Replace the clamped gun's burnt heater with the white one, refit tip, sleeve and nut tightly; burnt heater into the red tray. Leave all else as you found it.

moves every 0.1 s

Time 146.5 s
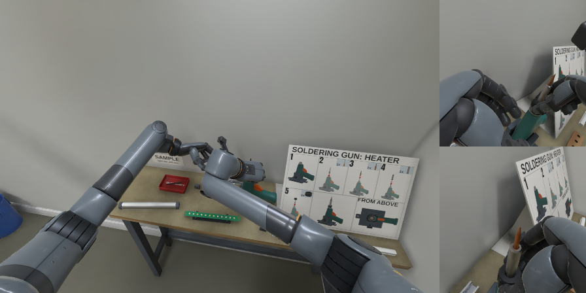C540 R526636374500588547600499502023t516527623i525567625m506566624r486542557e561601284 L493628375563557447435500424028t517475624i525431625m506431625r487460566e421602297

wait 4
R500499501
hold
hold
Rt503513497i499493498m500494498
R500499501501497500500t501504499i500498499m500498499e506498500
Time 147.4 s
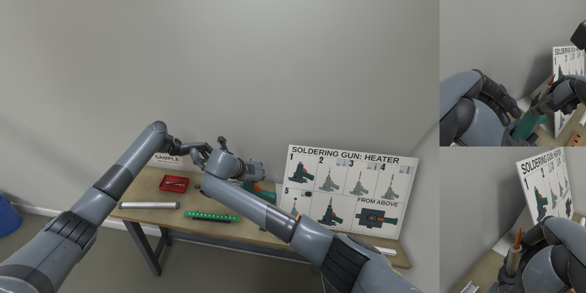C540 R526636374500589547600499502023t516527623i525567625m506566624r486542556e560600284 L493628375563557447435500424028t517475624i525431625m506431625r487460566e421602297

R501499500501490500500t500499500i500501500m500501500e517500498
R502499500500482500500t500499500i500501500m500501500
R502500501499471500500t500498500i500502500m500502500
R502500501499462501500t500498500i500503500m500502500e549498485
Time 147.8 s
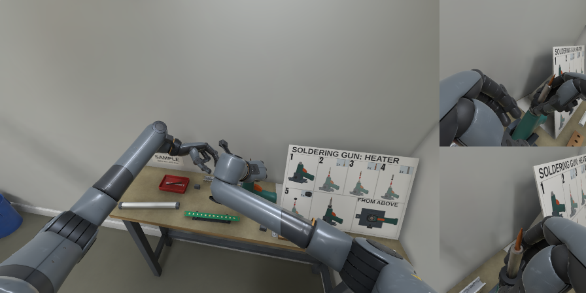C540 R527636375487588545596499528027t516525624i525568625m506569625r486542556e571601281 L493628375563557447435500424028t517475624i525431625m506431625r487460566e421602297

R503500500500459501500t500497500i500503500m500503500
R504500500500459500500
R503500501500458500500i500501500m500501500r500499503e543484486
R502500503500458501500t501500500r500499505
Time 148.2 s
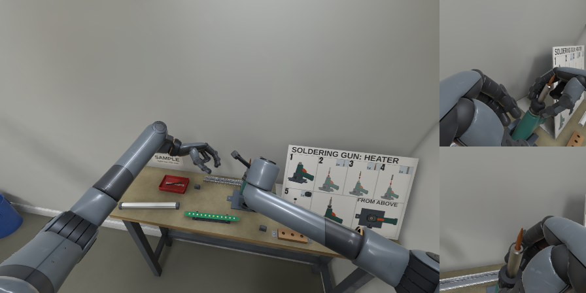C540 R527636375464589529562499579033t516522624i526571625m506571625r487542557e591597275 L493628375563557447435500424028t517475624i525431625m506431625r487460566e421602297

R502500503499458501500r500499505
R502500503499460501500r500499506e523468503
R502499503500467501500r500499505
R502498503500476501500t500503500i500496500m500497500r500499504
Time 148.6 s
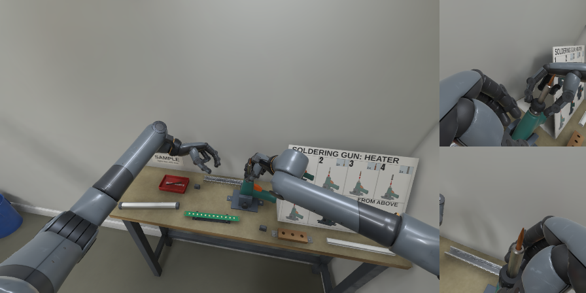C540 R527636375454589504509500600033t516522624i526572625m506571625r487540565e601585275 L493628375563557447435500424028t517475624i525431625m506431625r487460566e421602297

R501499502500485501500t500505500i499494500m500495500r500500502
R501499501500491500500i499494500m500495500
R501500500500495500500t500499500i500495500m500495500
Rt501506499i500496499m500498499r500500499
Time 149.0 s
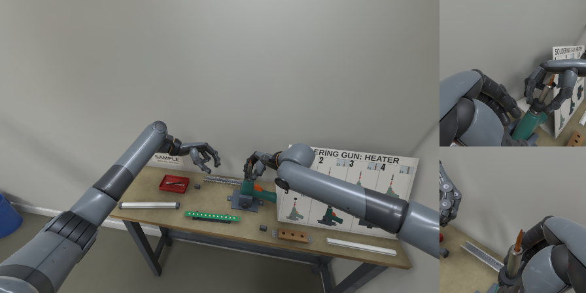C540 R527636375454589497492500600026t517524624i525567625m506567625r487540567e602580277 L493628375563557447435500424028t517475624i525431625m506431625r487460566e421602297

R500500499500507500500t501513497i500494498m500496498r500500497
R500500498499518500500t502518495i499492497m500494497
R499500497500530500500r500500497
R499500497500540500500t502517495i499490497m500492497r500500497e485533492
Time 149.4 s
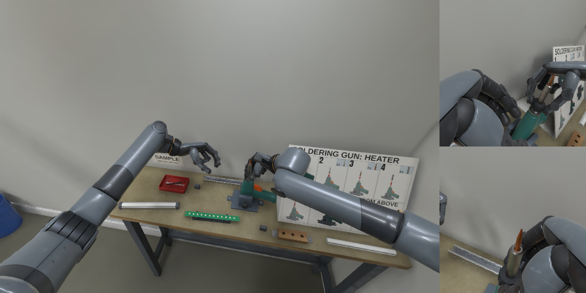C540 R527636375454589507517501599023t516527623i525566625m506566624r487540563e600587274 L493628375563557447435500424028t517475624i525431625m506431625r487460566e421602297

R498499497501544500500r500500497
R498499497501544500500t502516496r500500497e468525506
R498499498501544500500
R497499498500545500500r500501497e454514517
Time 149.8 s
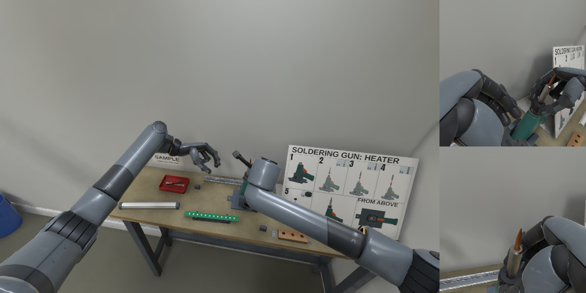C540 R527636375468588535574500568023t516526623i525566625m506566624r487540560e588598276 L493628375563557447435500424028t517475624i525431625m506431625r487460566e421602297

R496499498500545499500
R496499499500543499500
R497499499500535499500r500501499
R497499499500525499500t502513497i499493498m500495498
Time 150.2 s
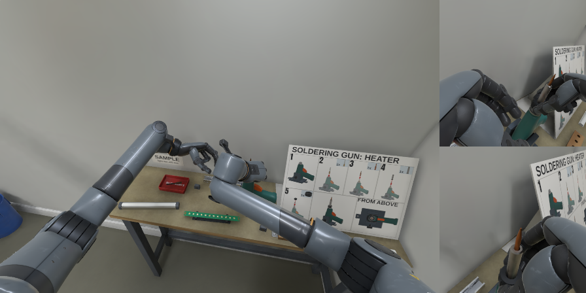C540 R527636374494588547599500513023t516526623i525565625m506566624r487542557e566601282 L493628375563557447435500424028t517475624i525431625m506431625r487460566e421602297

Rt501504499i500498499m500498499
R499499500500501500500t500499500i500501500m500501500r500499501
R500499500500491500500t500498500i500501500m500501500e514499499
R501499500500482500500t500498500i500501500m500501500
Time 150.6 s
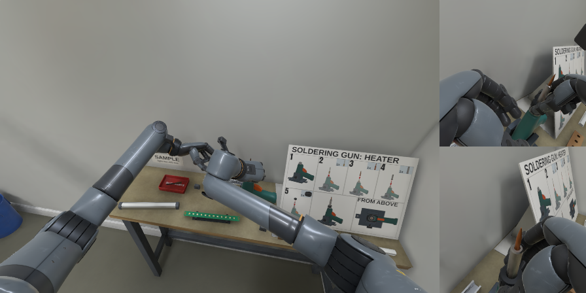C540 R526636374496588547600500508027t516525623i525568625m506568624r487541558e564600283 L493628375563557447435500424028t517475624i525431625m506431625r487460566e421602297

R502500500500471500500t500498500i500502500m500502500
R503500501500462500500t500498500i500502500m500502500e550498485
R503500501499459500500
R503500501499458500500i500502500r500500501
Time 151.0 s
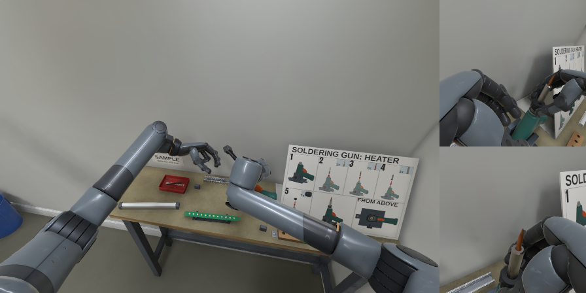C540 R526636375475589539583499556031t516523623i526570625m506570624r487541558e582600278 L493628375563557447435500424028t517475624i525431625m506431625r487460566e421602297

R504500501500458501500m500501500r500499504e543484485
R504500502500459501500t501500500r500499506e538478489
R502500503500458501500r500500506e530474496
R502500503499459501500r500500504
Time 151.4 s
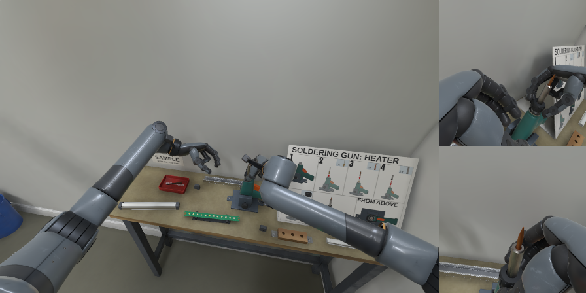C540 R527636375457589516534500594032t517523623i526571625m506571624r487540564e598591274 L493628375563557447435500424028t517475624i525431625m506431625r487460566e421602297

R502498504500467501500
R501498503500476501500t500502500i500497500m500497500r500500502
R501499502500485501500t500504500i499495500m500495500r500500501
R501498501500491500500t500504500i499495500m500495500
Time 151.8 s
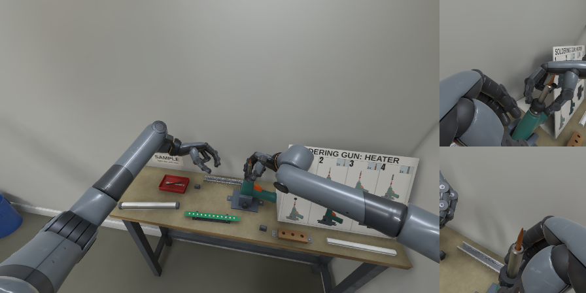C540 R527636375453588498496500600028t517524623i525568625m506568625r487540567e602581277 L493628375563557447435500424028t517475624i525431625m506431625r487460566e421602297

R501499501500495500500t500499500i500495500m500495500
R501500501500499500500t500505499i500497499m500498499
R500500499500508500500t501512497i500495498m500496498r500500497
R500500497500518500500t501518495i500493497m500494497
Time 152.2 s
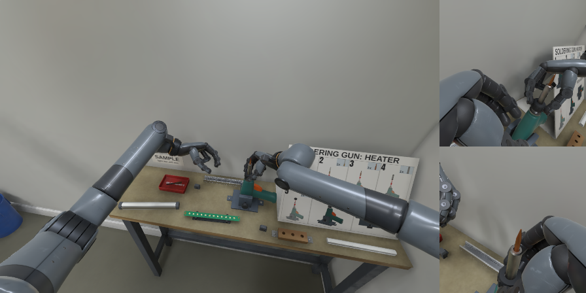C540 R527636375454589498497500600025t517525623i525566625m506566624r487540566e602581277 L493628375563557447435500424028t517475624i525431625m506431625r487460566e421602297

R499500496500530500500t502517496r500500497e494526490
R499500497500539500500i499491498m500493497r500500497e485530494
R499499497500544500500m500492497r500500497
R498499497501545500500r500500497
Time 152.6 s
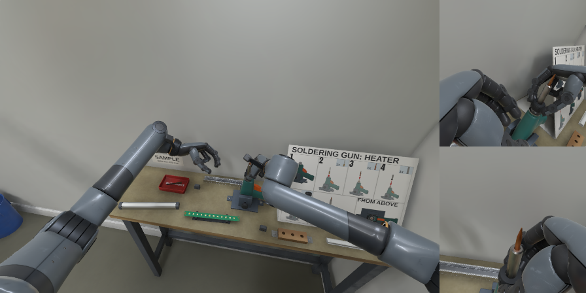C540 R527636375457589518540500592023t517527623i525566624m506566624r487540562e596593274 L493628375563557447435500424028t517475624i525431625m506431625r487460566e421602297

R497499498501544500500r500500497e461520512
R497499498500544500500
R497499498500544499500m500493498r500501498
R496499499500543499500e444503519
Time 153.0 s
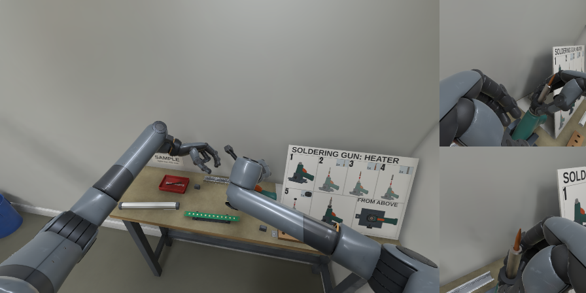C540 R527636374481588543592500540023t516526623i525566625m506565624r487540559e577601279 L493628375563557447435500424028t517475624i525431625m506431625r487460566e421602297

R497499499500536499500e452497517
R497499499500526499500r500501499
R499499499500513499500
R499499500500504500500
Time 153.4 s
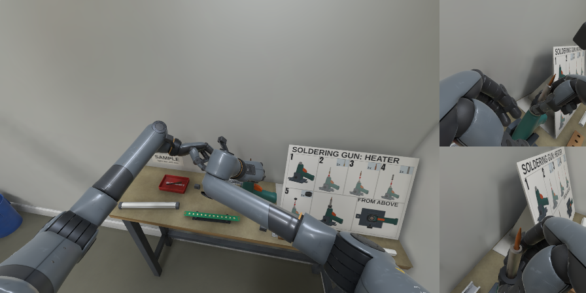C540 R527636374499588547600500503023t516527623i525566625m506566624r487542557e562600284 L493628375563557447435500424028t517475624i525431625m506431625r487460566e421602297

L500499499
hold
Rt502512497i500494498m500495498r500501499
R499499500500499500500t501504499i500498499m500498499r500501500
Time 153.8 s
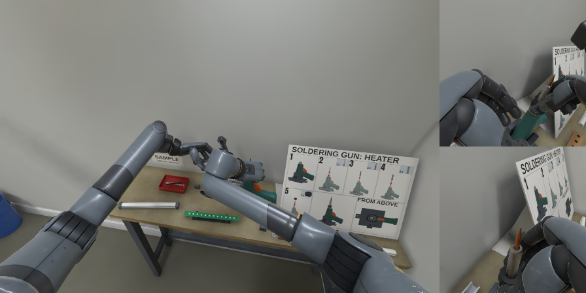C540 R526636374499588547600500502023t516527623i525566625m506566624r486543557e561599284 L493628375563557447435500424028t517475624i525431625m506431625r487460566e421602297

R500500500500497500500t500499500i500501500m500501500r500499500
R500500500500490500500t500498500i500501500m500501500r500499501
R501500500500481500500t500498500i500501500m500502500
R502500500500471500500t500497500i500502500m500502500
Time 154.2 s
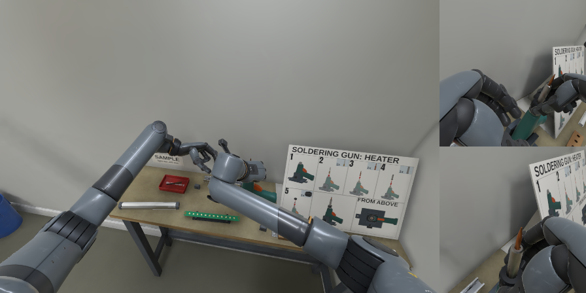C540 R526636375490588546598500522028t516524623i525568625m506569625r487542557e567600283 L493628375563557447435500424028t517475624i525431625m506431625r487460566e421602297

R503500501499463500500i500502500m500502500e550496486
R504500501499459500500
R504500501500459501500i500502500r500500501 L501500500
R504500501500459501500r500499504e543484485
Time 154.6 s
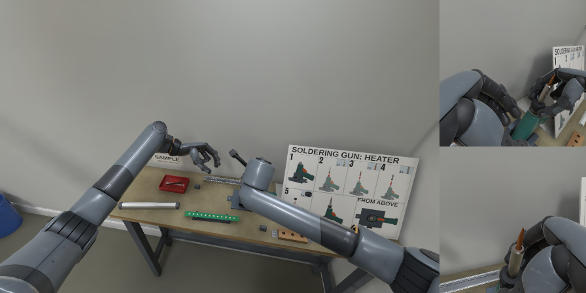C540 R527636375466589532568500574032t516522623i526571625m506571625r487542558e587598276 L493628375563557447435500424028t517475624i525431625m506431625r487460566e421602297

R503500502500458500500r500499505e537478490
R502500503499458501500r500499506
R502500503499460501500t501500500r500499505
R503499503500467501500
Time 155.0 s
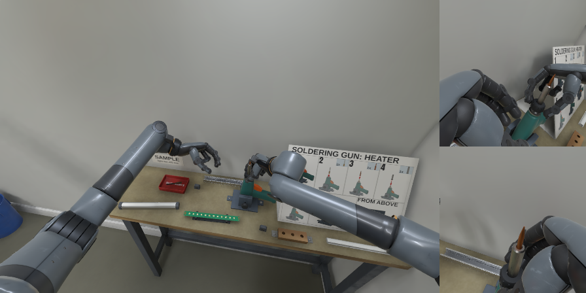C540 R527636375455589506514500599033t517522623i526572625m506571625r487540565e600588274 L493628375563557447435500424028t517475624i525431625m506431625r487460566e421602297

R502499503500476501500t500502500i500497500m500497500r500500502
R501498503500485501500t500504500i499494500m500495500e502480509
R501499502500491500500m500495500
R501500501500495500500t500504501i499495500m500495500
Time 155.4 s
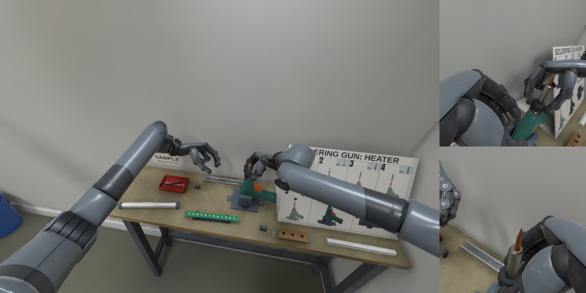C540 R527636375454589497493500600026t517524623i525567625m506567625r487540567e602579277 L493628375563557447435500424028t517475624i525431625m506431625r487460566e421602297

Rt500504499i500498499m500498499
R500500499500508500500t501511497i500495498m500496498r500500497
R500500497500518500500t502517495i499493498m500494497
R499500497500530500500r500500497
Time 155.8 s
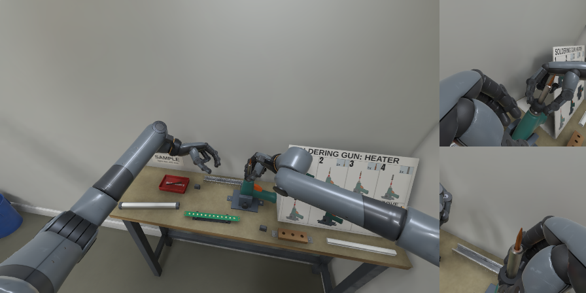C540 R527636375454589505510500599023t517527623i525566625m506566624r487540564e602583276 L493628375563557447435500424028t517475624i525431625m506431625r487460566e421602297

R499500497500539500500i499491498m500492497r500500497e485532493
R499499497500544500500r500500497
R498500497501545500500r500500497
R497499497501545500500e461520513
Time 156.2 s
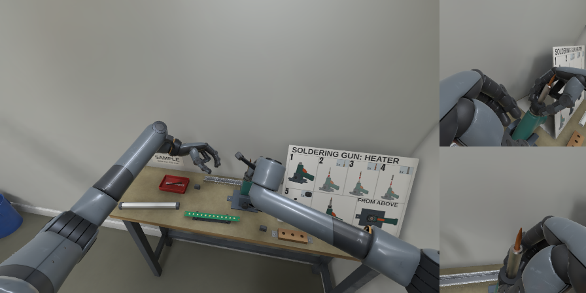C540 R527636375465588532568500573023t517526623i525566625m506566624r487540560e592596274 L494628375563557447435500424028t517475624i525431625m506431625r487460566e421602297

R497499498500544500500t502516496r500501497
R497499499500544499500
R496499499500543499500e444504519
R496499499500535499500r500501499e452498516
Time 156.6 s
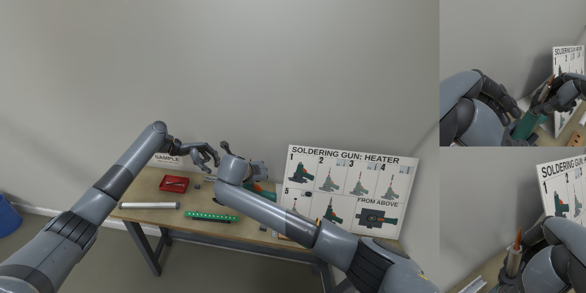C540 R527636374491588547598500519023t516526623i525565625m506566624r487541558e572600282 L494628375563557447435500424028t517475624i525431625m506431625r487460566e421602297

R497499499500525499500t502512497i500494498m500494498e463495511
R499499499499513500500t501504499i500498499m500498499
R499499500499502500500t500499500i500501500m500501500r500499501 L500500499
R500499500500491500500t500499500i500501500m500501500
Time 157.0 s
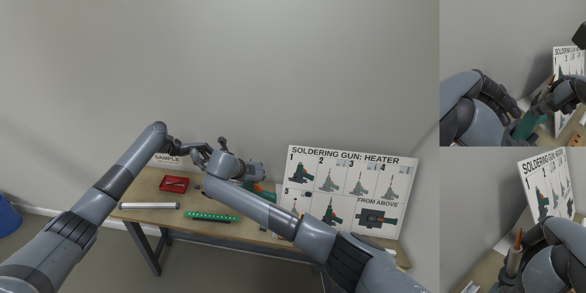C540 R526636374498588547600500505026t516525623i525567625m506567624r487541558e562599284 L493628375563557447435500424028t517475624i525431625m506431625r487460566e421602297

R501499500500481500500t500498500i500501500m500501500
R502500500500470500500t500497500i500502500m500502500
R503500501500462500500t500497500i500502500m500502500e550497486
R503500501500459500500t500499500i500502500m500502499
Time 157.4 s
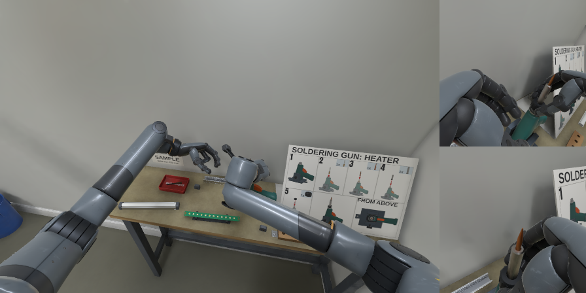C540 R527636375478588541587499550031t516522623i526569625m506570624r487541558e578600280 L493628375563557447435500424028t517475624i525431625m506431625r487460566e421602297

R503501501499459501500i500502500m500501500r500500501
R503501501499458501500t501500500m500501500r500499505e542484486
R503499502500458501500r500499506
R503499503500458501500r500500506
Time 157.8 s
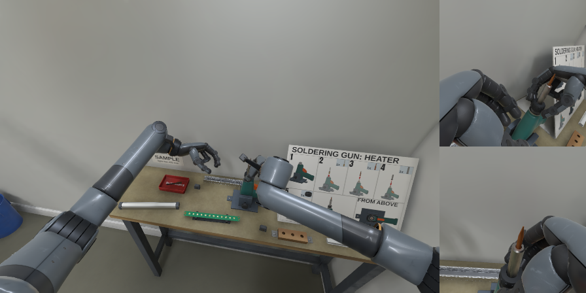C540 R527636375458589519542500591032t517522623i526571625m506571624r487540564e596593274 L493628375563557447435500424028t517475624i525431625m506431625r487460566e421602297

R502499503500460501500e521468504
R502499503500467501500r500500502
R502498503500476501500t500502500i500496500m500498500 L500500500
R501499503500485501500t500504500i499494499m500496500r500500501
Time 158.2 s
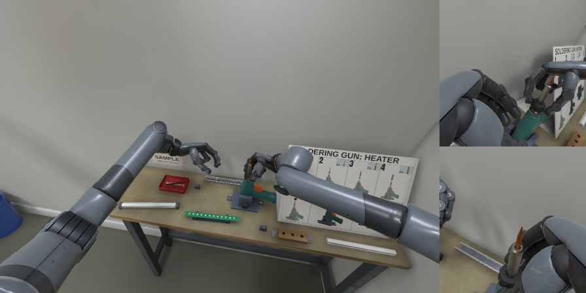C540 R527636375453588499498500600030t517523623i526569625m506570624r487540566e602581276 L493628375563557447435500424028t517475624i525431625m506431625r487460566e421602297

R501499502500491500500i499494499m500496500
R501499501500495500500t500503500i500496500m500495500
R501499500500499500500t500500501i500501500m500501500
R501500499500508500500t500506499i500497499m500498499r500500499
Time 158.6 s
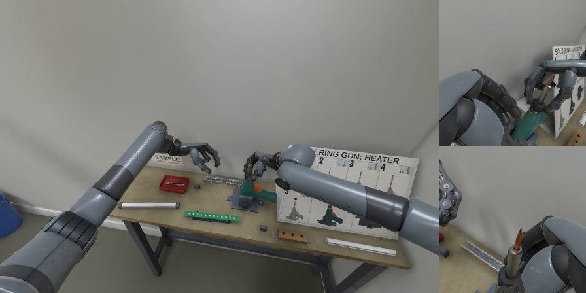C540 R527636375453588497494500600027t517524624i525567625m506567624r487540567e602578278 L493628375563557447435500424028t517475624i525431625m506431625r487460566e421602297

R500500498500518500500t501513497i500494498m500496498r500500497
R499501496499530500500t501515496i499493498m500494498
R498501497500539500500t502515496i499492498m500493498r500500497e486532493
R498500497501544500500i499491498r500500497
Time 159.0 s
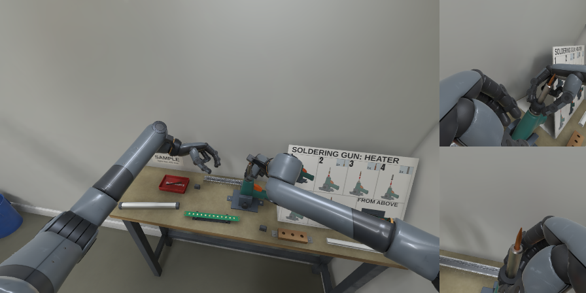C540 R527636375457589518540500592023t516527623i525567624m506566624r487540563e599589274 L493628375563557447435500424028t517475624i525431625m506431625r487460566e421602297

R498499497501545500500r500500497
R497500498500544500500r500500497e461520513
R497500498500544499500
R497499499500544499500r500501497
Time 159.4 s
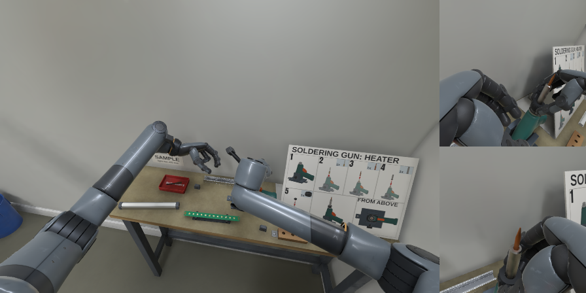C540 R527636374478588541588500547023t516526623i525566625m506565624r487540560e583599278 L493628375563557447435500424028t517475624i525431625m506431625r487460566e421602297

R496499499500543499500e444504519
R497499499500535499500e452498516
R497499500500526499500t503515496i499493498m500495498r500501498
R498499500500514500500
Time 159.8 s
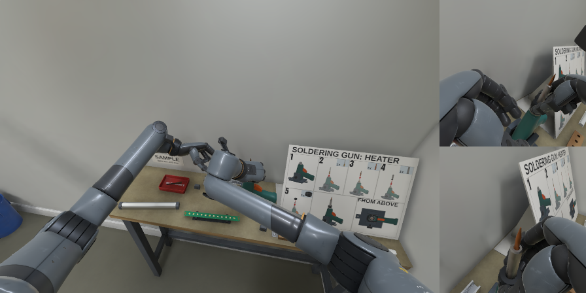C540 R527636374499588547600500503023t516527623i525566625m506566624r487542557e564599284 L493628375563557447435500424028t517475624i525431625m506431625r487460566e421602297

Rt503513497i499494498r500501499
Rt503511497m500496498
Rt503509498i500495499
Rt502507498i500496499m500497499
R499500500500499500500t500503500i500499500m500499500
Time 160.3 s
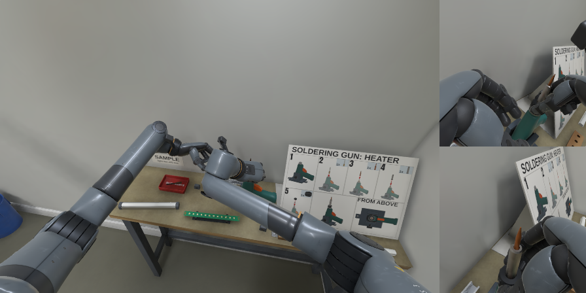C540 R526636374499588547600500502024t516526623i525567625m506566624r486543556e562599285 L493628375563557447435500424028t517475624i525431625m506431625r487460566e421602297

R500500500500497500500t499500500i500501500m500500501
R500500500500490500500t500499500i500501500m500501500
R501500500500482500500t500498500i500501500m500502500
R502500500500471500500t500497500i500502500m500502500e541500490
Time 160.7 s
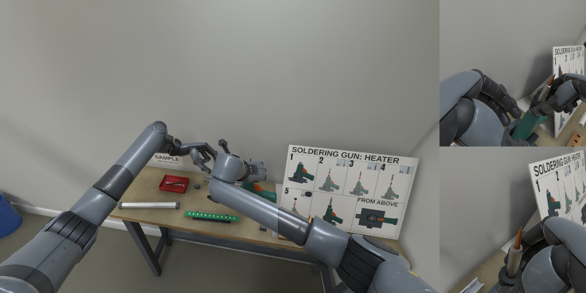C540 R526636374490588546598500522028t516524623i525569625m506569624r486543556e568600283 L493628375563557447435500424028t517475624i525431625m506431625r487460566e421602297

R503500501500463500500t500498500m500502500
R504501501499459500500
R504500501499458501500i500501500r500499502e548487483
R504500501500458501500m500501500r500499505e544482485
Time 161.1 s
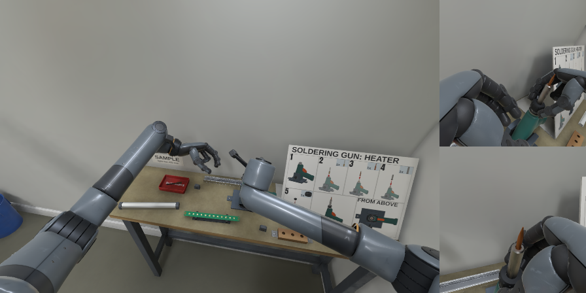C540 R527636375466589531568500574031t516523623i526570625m506570624r487542558e588597277 L493628375563557447435500424028t517475624i525431625m506431625r487460566e421602297

R503500502500458501500t501500500i500501500r500499505e536479489
R502500503499458501500r500499506
R502499503500460501500r500499505
R502499503500468501500r500499504
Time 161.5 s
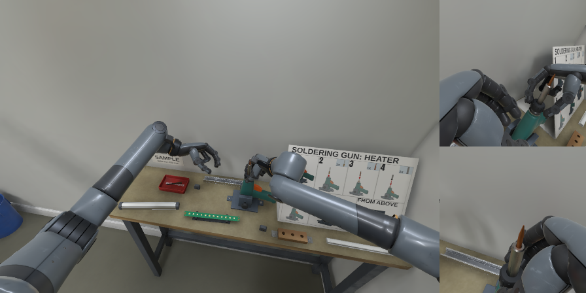C540 R527637375454589506514500599032t517523623i526571625m506571624r487540565e600587274 L493628375563557447435500424028t517475624i525431625m506431625r487460566e421602297

R502498503500476501500t500502500i500497500m500497500r500500503
R501499502500484500500t500504500i499494500m500495500e503479508
R501499502500491500500t500504500m500495500
R501499501500495500500t500504500i500497500m500498500
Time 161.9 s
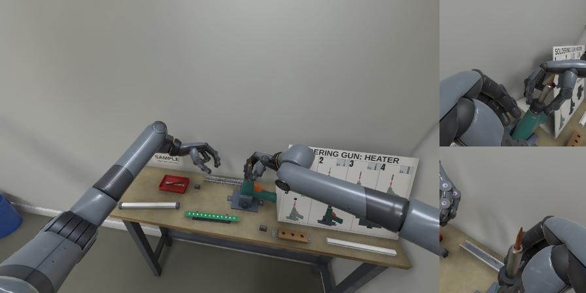C540 R527636375454589497493500600026t517525624i525567625m506567625r487541567e602578278 L493628375563557447435500424028t517475624i525431625m506431625r487460566e421602297

R501499500500499500500t500503499i500498499r500500499
R500500499500508500500t501509498i500495498m500496498r500500497
R500500498500518500500t501515496i499491497m500493497
R500500497500530500500t501516496r500500497
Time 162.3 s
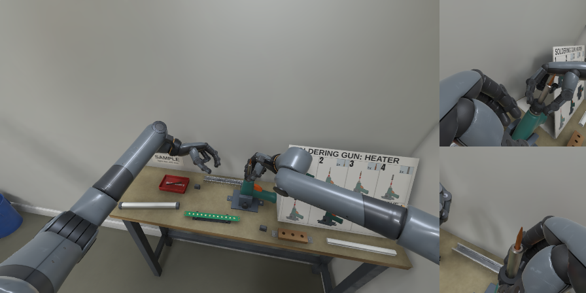C540 R527636375454589504510500599023t517527623i525566624m506566624r487541564e602582276 L493628375563557447435500424028t517475624i525431625m506431625r487460566e421602297

R499500497500539500500t502516496i499491498m500493498r500500497e487532492
R499499497501544500500r500500497
R498499497501545500500r500500497e469526506
R498500497500544500500r500500497
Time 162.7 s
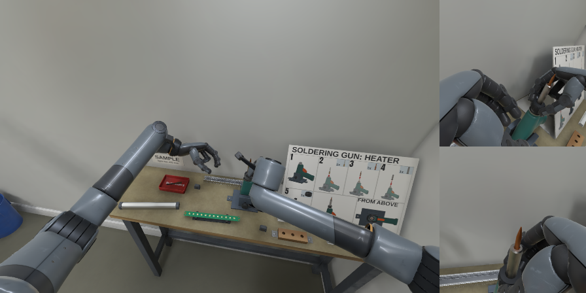C540 R527636374465588532568500573023t517527623i525566625m506566624r487541560e593595275 L493628375563557447435500424028t517475624i525431625m506431625r487460566e421602297

R497499498500544500500
R497499498500545499500r500501497e447510519
R497499499500543499500
R497499499500535499500
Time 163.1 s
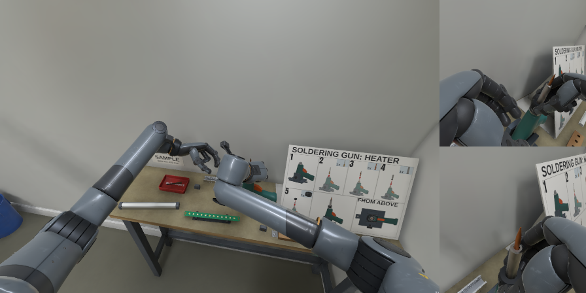C540 R527636374491588546598500518023t516527623i525566625m506566624r487542557e572600282 L494628375563557447435500424028t517475624i525431625m506431625r487460566e421602297

R498499499500525499500t502512497i500494498m500495498r500501499
Rt501504499i500498499m500498499r500500501
R500499500500501500500t500499500i500501500m500501500
R501499500500491500500t500499500i500501500m500501500e514499499
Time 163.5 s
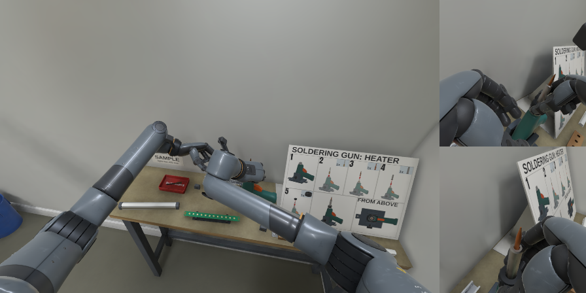C540 R527636374498588547600500505026t516525623i525567625m506567624r487542558e563599284 L493628375563557447435500424028t517475624i525431625m506431625r487460566e421602297

R501500500500482500500t500498500i500502500m500502500
R502500500499471500500t500498500i500502500m500502500
R503500500499462500500t500497500i500503500m500503500e550497486
R503500501500459500500t500499500
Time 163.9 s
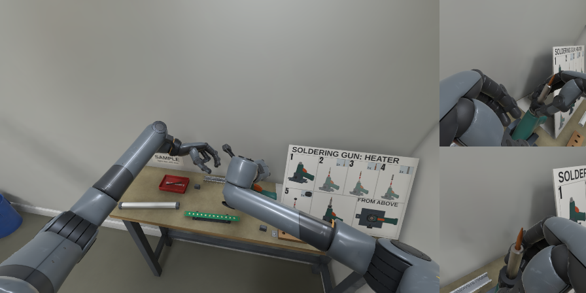C540 R527636375478589541587499549031t516522623i526570625m506570624r487542558e578599280 L493628375563557447435500424028t517475624i525431625m506431625r487460566e421602297

R503500501500458501500t501500500i500502500r500499504e548487483
R502500501500458501500r500499505
R502500502500458501500r500499506 L499500500
R502500503499458501500r500500505e528474496
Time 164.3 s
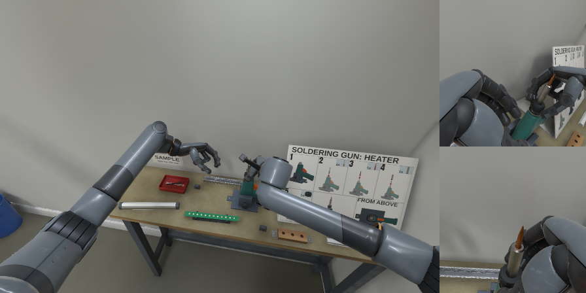C540 R527637375458589519542500591032t517523623i526571625m506571625r487540564e596593274 L493628375563557447435500424028t517475624i525431625m506431625r487460566e421602297

R502499503499459501500r500500503
R502499503500467501500r500500502
R502498502501476501500t500502500i500497500m500497500 L501500500
R501499502500484501500t500505500i500495500m500495500
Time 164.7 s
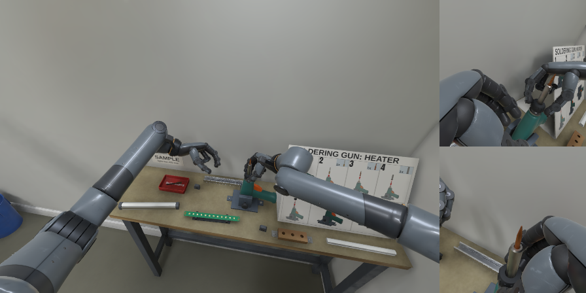C540 R527636375454589499499500600029t517524623i526570625m506569625r487540567e602581276 L494628375563557447435500424028t517475624i525431625m506431625r487460566e421602297

R500499501500491501500i500495500m500495500
R500499501500495500500t500501500i500495500m500495500e500491504
Rt500505499i500498499m500498499r500500499e500494502
R500500499500508500500t501511497i500495498m500496498r500500497
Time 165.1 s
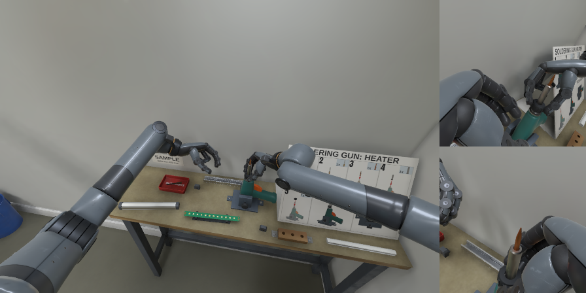C540 R527636375454588497493500600025t517525624i525566625m506566625r487540566e602577278 L494628375563557447435500424028t517475624i525431625m506431625r487460566e421602297

R500500497500519500500t501518495i499493498m500494497
R500500496500530500500r500500497
R499500497500539500500t502516496i499491498m500492497r500500497e487532493
R499500497500544500500t502515496r500500497
